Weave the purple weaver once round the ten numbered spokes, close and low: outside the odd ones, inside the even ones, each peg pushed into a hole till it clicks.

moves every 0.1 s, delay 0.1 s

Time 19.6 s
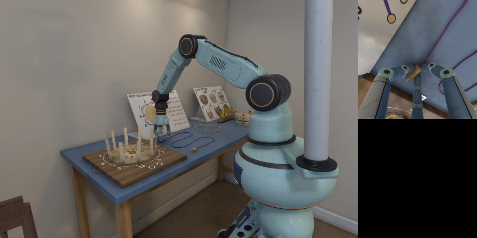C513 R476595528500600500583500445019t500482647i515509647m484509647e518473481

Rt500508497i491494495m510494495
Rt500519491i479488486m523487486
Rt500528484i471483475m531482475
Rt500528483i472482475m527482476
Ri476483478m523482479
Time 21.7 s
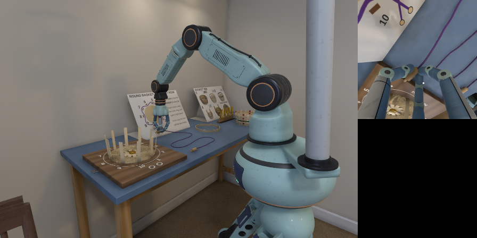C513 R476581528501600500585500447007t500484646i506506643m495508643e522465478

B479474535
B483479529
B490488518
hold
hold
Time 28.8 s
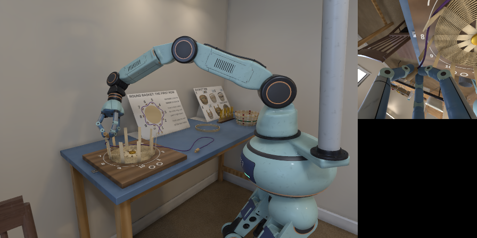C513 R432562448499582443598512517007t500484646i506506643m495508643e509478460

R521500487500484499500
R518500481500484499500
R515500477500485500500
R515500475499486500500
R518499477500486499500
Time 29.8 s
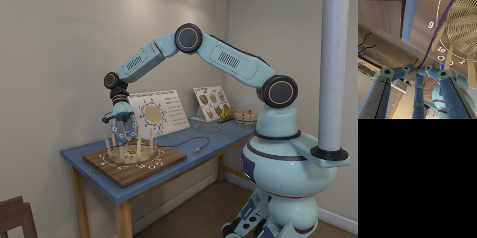C513 R454562433529582451576512564007t500484646i506506643m495508643e511470451

R516500522500486499500
R513500525500486500500
R511500526500485500500
R510500525500484500500
R512500521500485499500
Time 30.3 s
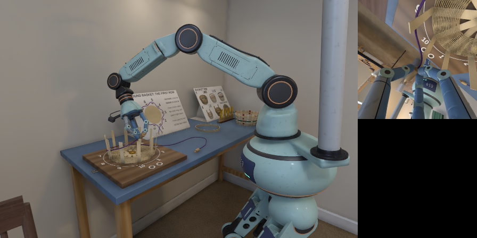C513 R463562446541582461555512583007t500484646i506506643m495508643e512470454

R516500514500488499500
R522501505500491500500
R525501497500495500500
R525504490501498500500
R523507486501499500500
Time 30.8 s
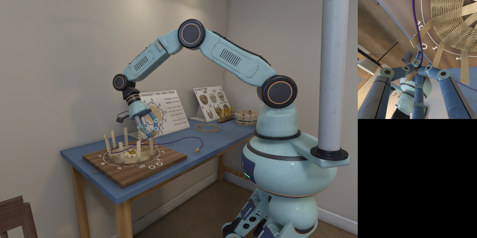C513 R473563450547582468540512591007t500484646i506506643m496508643e515466454

R519510484
R515513484
R510511488
R506508493
R503504497
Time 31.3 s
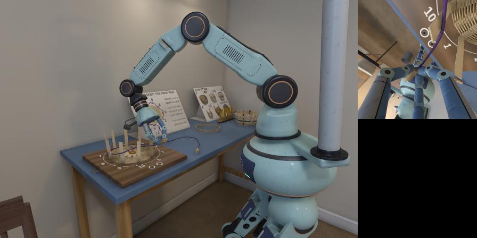C513 R482569442548582469540512591007t500484646i506506643m496508643e517461450

hold
hold
hold
R502502497499502502500
R504504494498506504500
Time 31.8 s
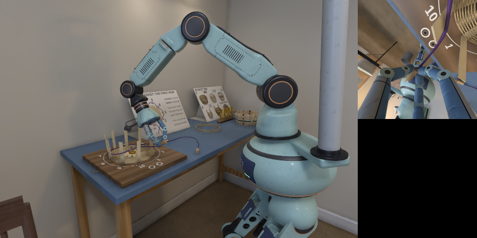C513 R482569441546583468540513591007t500484646i506506643m496508643e518461450

R509507487497511508500
R512510481497515512500
R516513476499519515500
R518514474503522516500
R519515473508521515500
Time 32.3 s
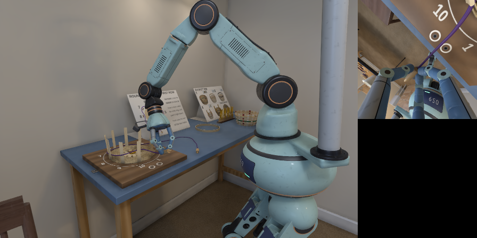C513 R487575432519588457558525577007t500484646i506506643m496508643e525452449

R520516473514518515500
R523516474520514515500
R524514476522510514500
R516509482517506511500
R509506491512503508500
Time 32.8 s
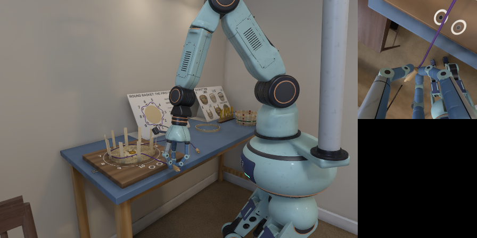C513 R497583419485598485571521567007t500483646i506506643m496508642e537441435

R505505493509501507500
R502504490507500507500
R502504489506500507500
R503505490507501507500
R504507485512500512500
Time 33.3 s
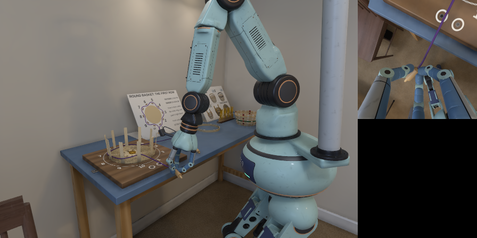C513 R499585415472596500570520568007t500483646i507506643m496508642e538442426

R505511477517498517500
R512512476521495518500
R520511481525492517500
R525509486526490516500
R527508489527489515500
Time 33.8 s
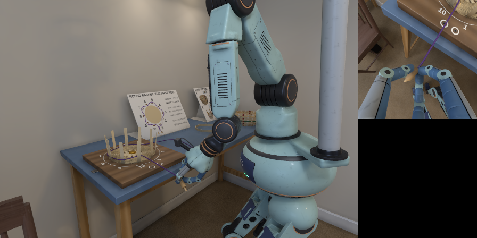C513 R504590407445578530559512580007t500484646i507506643m496508642e536453399

R523508490527490516500
R518508490526491517500
R514508489525494519500
R512508488524496521500
R513508487521498521500
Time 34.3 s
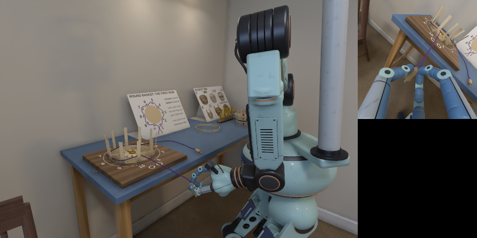C513 R514593402419531550547485587006t500484646i507506643m496508642e550489360

R515508485518499521500
R519507483514497520500
R523506481510494517500
R526504479508492514500t500524486i479486483m518484484
R527503477506490512500t500520489i484489488m514487489
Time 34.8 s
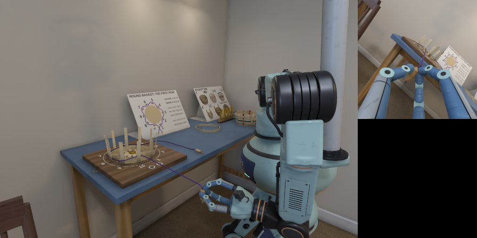C513 R524594394412492548548480585007t500484646i506506643m496508643e562513350

R524503479505489510500
R522502482504490508500i484488488
R516501487503493506500t500513493i486494490m516487487
R510501492502496504500t500516491i483492488m519486484
R504501496501498502500t500498504i504505506m497499504
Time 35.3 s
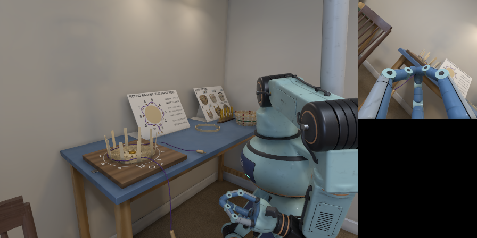C513 R535594384409475532537480591000t500491643i504500641m495505643e579526346

Rt500498503
R500500500t500500502i502504505m499498503
R500500500t500504500i498500501m504497500
Rt500505500i496498500
Rt500505500
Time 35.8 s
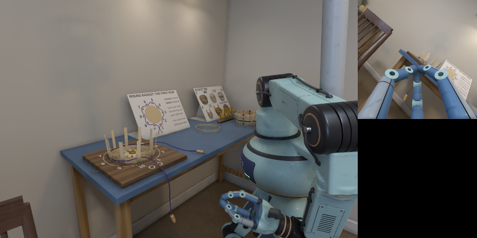C513 R536595383408474531536480591001t500491647i507504647m493504647e580527346

Rt500503499i496498498m506497497
Rt500505497i494496496m508495496
hold
Rm507496496
Ri494497497
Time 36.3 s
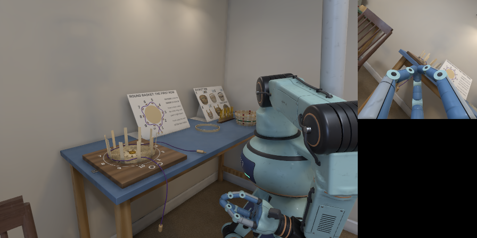C513 R536595383408474531536480591000t500492647i507503647m494503648e580527346

Rt500505498
hold
hold
hold
Rt500504498
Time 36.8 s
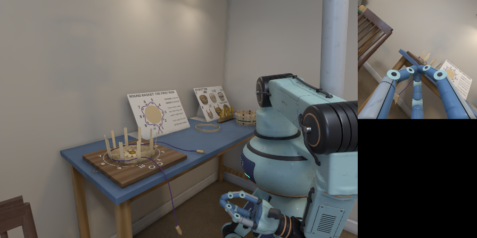C513 R536595383408474531536480591000t500492647i507504647m494503648e580527346

hold
hold
hold
Ri495497497
hold
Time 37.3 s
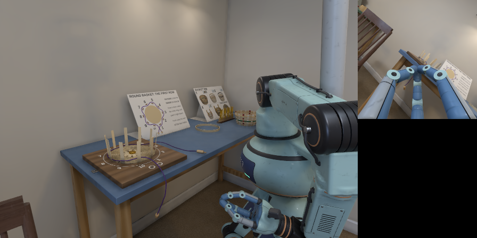C513 R536595383408474531536480591000t500492647i507504647m494503648e580527346

hold
hold
hold
Rm506497497
Rt500503498
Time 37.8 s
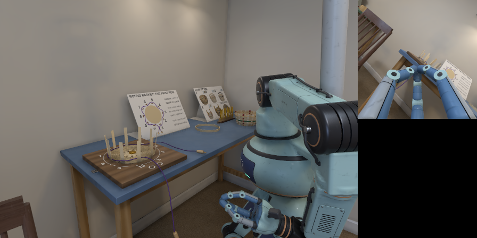C513 R536595383408474531536480591000t500492647i507504647m494503648e580527346

hold
hold
Ri495497497
hold
hold
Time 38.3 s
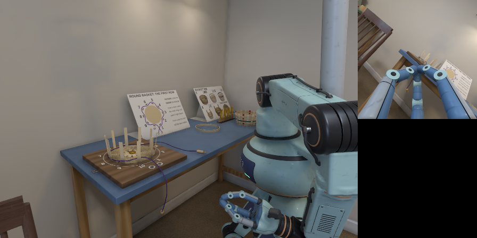C513 R536595383408474531536480591000t500492647i507503647m494503648e580527346

hold
hold
hold
hold
hold
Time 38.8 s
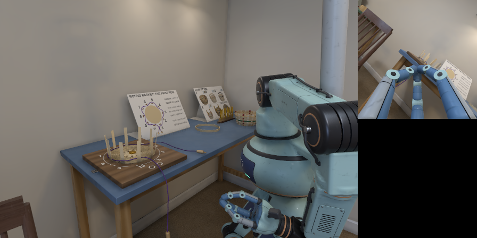C513 R536595383408474531536480591000t500492647i507503647m494503648e580527346

hold
Ri496497497m505497496
hold
hold
hold
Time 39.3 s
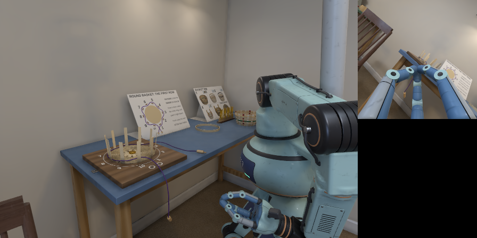C513 R536595383408474531536480591000t500492647i507503646m494503647e580527346

hold
hold
hold
hold
hold
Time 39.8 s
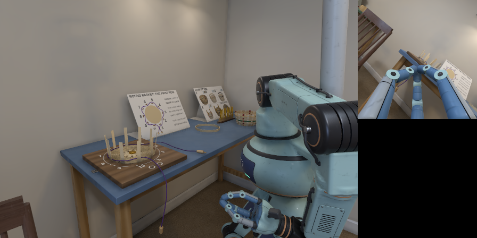C513 R536595383408474531536480591000t500492647i507503646m494503647e580527346

hold
hold
hold
hold
hold
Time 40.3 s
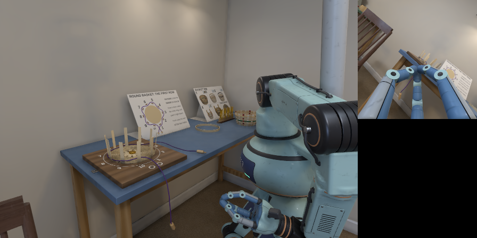C513 R536595383408474531536480591000t500492647i507503646m494503647e580527346

hold
hold
hold
hold
hold
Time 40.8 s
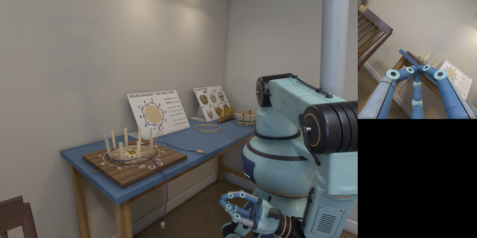C513 R536595383408474531536480591000t500492647i507503646m494503647e580527346

hold
hold
hold
hold
Rt500503498
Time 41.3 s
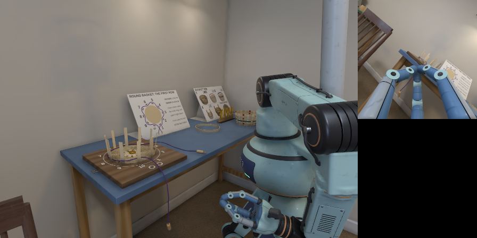C513 R536595383408474531536480591000t500492647i507503646m494503647e580527346

hold
hold
hold
hold
hold
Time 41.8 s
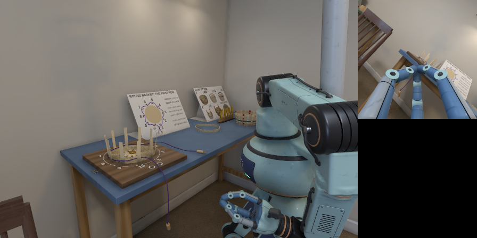C513 R536595383408474531536480591000t500492646i507503646m494503647e580527346

R498503502501500499500m505498498
R496508505503499498500t500497499i502501499m498502499
R492516510506498497500t500487500i512507500m488508500
R488523515508498496500t500482500i517510500m482511500
R485529520510498494500t500485501
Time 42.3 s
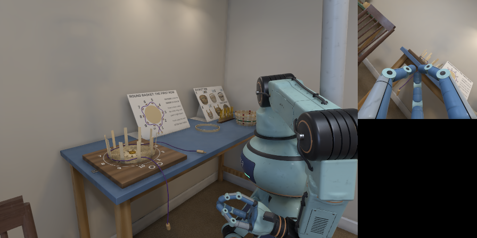C513 R532601387407476527533471590020t500481646i516508646m485509646e576534348

R484534523510498492500
R483536525509499491500m497502500
R483536525507500492500m499500500
R483537524505500492500i500500501
R483537524504501492500t500501500i499500501m501499500
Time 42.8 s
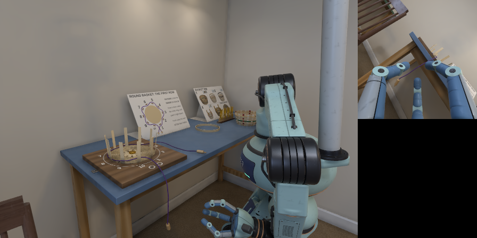C513 R524619398404484523528454585039t500473647i524513646m476514647e564548355

R483537524503502492500i499500500
R482537524501502493500
R483536524500503495500
R483536523499503496500
R482533521498503497500
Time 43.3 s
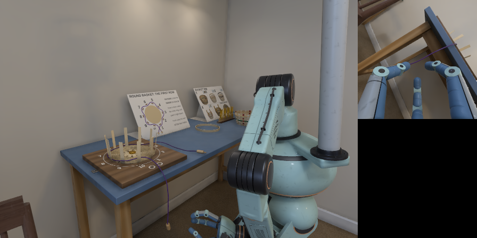C513 R514640412404493527527449582037t500474647i523513646m477513647e548563370

R481529519497503498500
R480522516497502499500
R479516513496502500500
R481510510497502501500
R483506507497501501500
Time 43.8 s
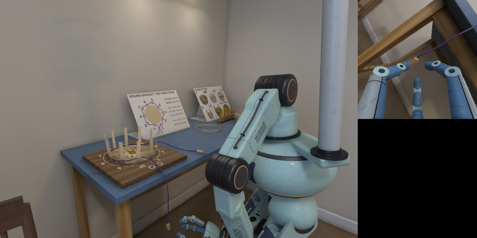C513 R503653421406495533531453583037t500474647i523513646m477513647e537573387

R488503504498501501500
R493502503
R497501501
hold
hold
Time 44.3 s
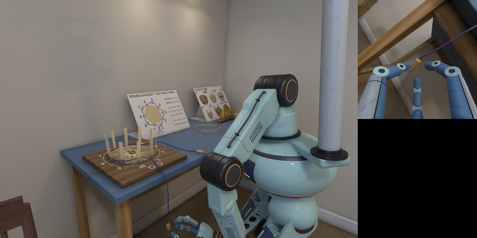C513 R498654423406495534533455583037t500474647i523513646m477513647e534574392

R498500501
R495500502
R492499503499500500500
R490498503
R489498503
R489498504
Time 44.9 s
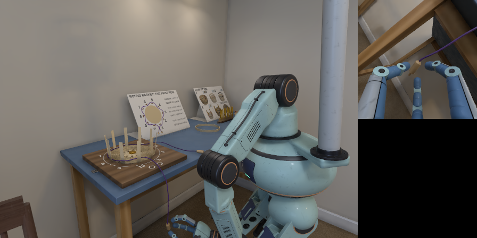C513 R495653424406495534533456584037t500474647i523513646m477513647e531573394

R491499503
R494499502
R497499501
hold
R500500500499500500500
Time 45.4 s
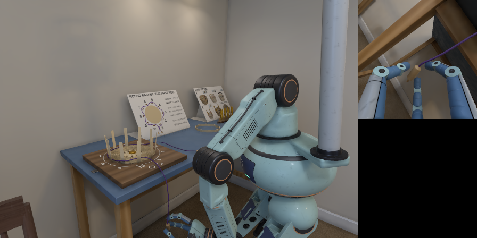C513 R491653426406495534533456584037t500474647i523513646m477513647e528572397

hold
hold
Rt500505500i496498500m504497500
hold
Rt500505500i496498500m505497500
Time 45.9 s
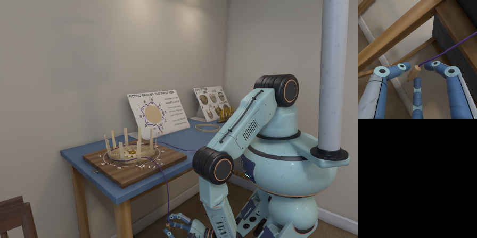C513 R491653426406495534533457584033t500476647i522512646m479512647e528572397

Rt500505500i496498500m505497500
Rt500505500i496498500m505498500
Rt500505500i496498500m505497500
Rt500501500i496498500m501500500
Ri496497500
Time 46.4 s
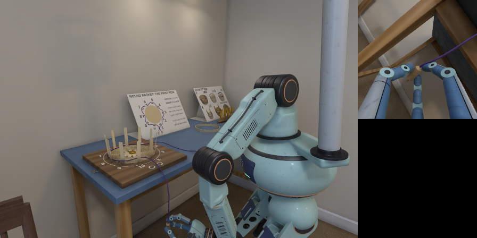C513 R491653426406495534533457584020t500482647i516510647m485510648e528572397

Ri495497500
Rm500499499
Ri495497499
Rt500507497i493495496m508495496
Rt500516493i484490489m518489490
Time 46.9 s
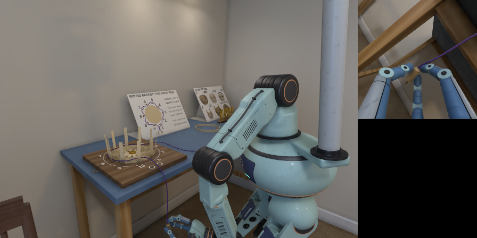C513 R491653426406495534533457584015t500482647i510507646m486509646e528572397

Rt500522489i478486483m524485484
Ri482489486m518489487
Rt500515491i481490486m519490487
Rt500498504i503502505m497503505
hold
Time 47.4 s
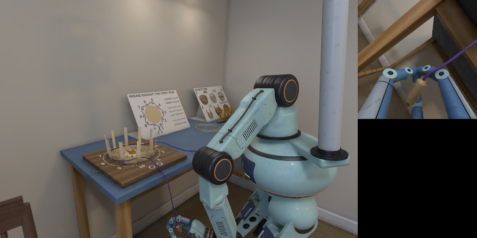C513 R491653426406495534533457584000t500492643i505502642m494502642e528572397

Rt500500502i501501503m499502503
Rt500505500i497499501m503499501
Rt500506500i495498500m504498500
Rt500506500i495497500m505498500
hold
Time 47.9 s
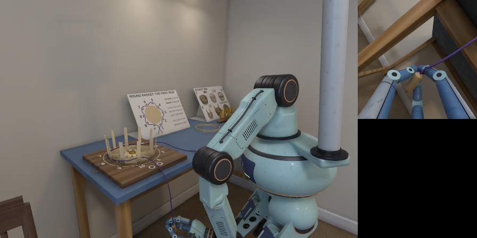C513 R491653426406495534533457584000t500492648i506504648m492504648e528572397

Rt500505497i495496496m505497497
Rt500513493i485490490m515491491
Rt500523486i473484479m526485480
Rt500530479i464479466m535480468
Ri465479467m533480469
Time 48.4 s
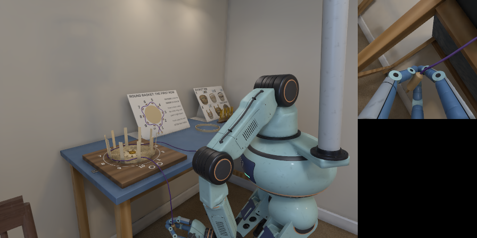C513 R491653426406495534533457584000t500495647i505504648m494504647e528572397

Rt500518487i476485479m523486480
Rt500496496i499498493m501499494
Rt500484499i516508498m485509499
R501500500t500481500i518510500m483510501
Rt500484502
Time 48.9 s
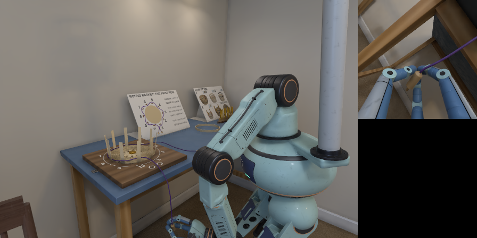C513 R491653426406495534533457584011t500485645i511506644m488507645e528572397

hold
hold
hold
hold
R501500500499500499500
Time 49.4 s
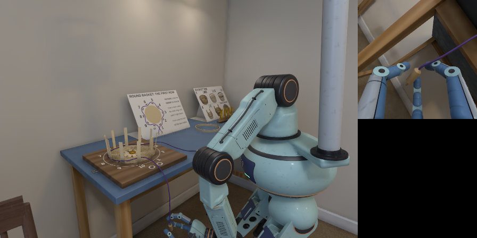C513 R491653426406495534533457584037t500474647i523513647m477513647e528572397

hold
hold
hold
hold
hold
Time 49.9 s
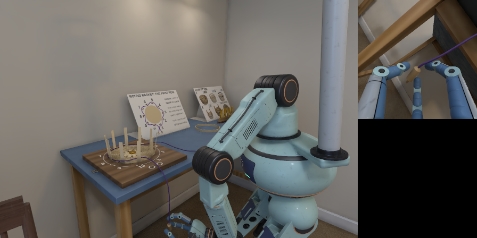C513 R491653426406497534532457584037t500474647i523513647m477513647e528571397

hold
hold
hold
hold
hold
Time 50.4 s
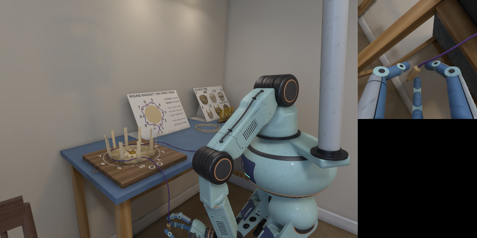C513 R491653426406496534532457584037t500474647i523513647m477513647e528571397

hold
hold
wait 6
R501501500501500502500t500506500i495498500m505497500
R502502500501499504500
Rt500506500i495498500m505497500
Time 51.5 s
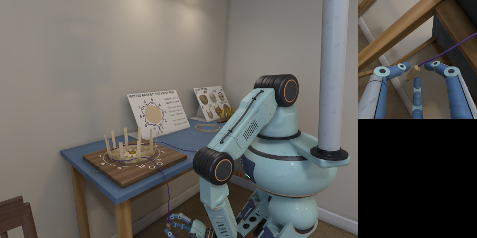C513 R492653425406494534533457584032t500477647i521512647m479512647e529572397

R501501500500500501500t500506500i496497500m505497500
Rt500506500i496497500m505497500
R500500500t500506500i496497500m505497500
Rt500500499i495497500m501499499
Ri495497500
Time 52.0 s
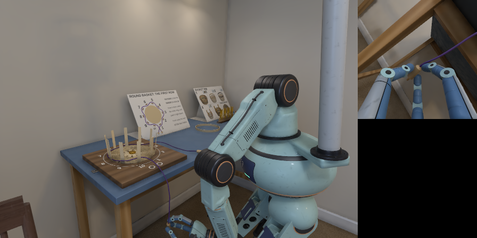C513 R492653425406493534534458584020t500483648i516509647m484510648e530574398

Rt500508496i493495496m509494495
Rt500520491i482489487m521487487
Rt500528485i473484477m531482477
Rt500528483i473483477m529481476
Rt500519488i478488482m523486481
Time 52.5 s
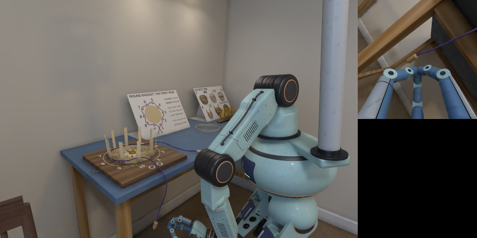C513 R492653425406493534534458584000t500493643i506503641m495503642e530574398

Rt500497504i504503506m496502505
Rm497501505
Rt500499503i502502504m498501504
Rt500504500i498499501m502498501
Rt500505500i496498500m504497500
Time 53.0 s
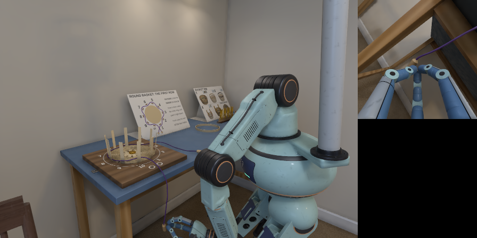C513 R492653425406493534534458584003t500491647i509505647m492505647e530574398

Ri496497500
Rt500505498i495497497m506496497
Rt500506497i494496496m507496496
hold
Rt500502498i497498498m503498497
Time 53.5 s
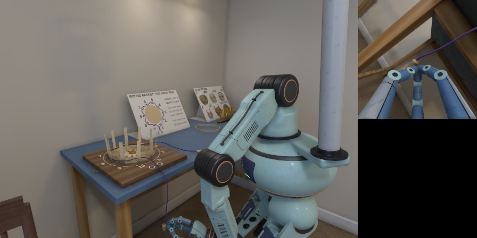C513 R492653425406493534534458584000t500493647i507504647m494504648e530574398

Rt500492499i506503499m494503499
Rt500486499i514508499m485508499
Rt500485499i515509500m484509500
Rt500487500
hold
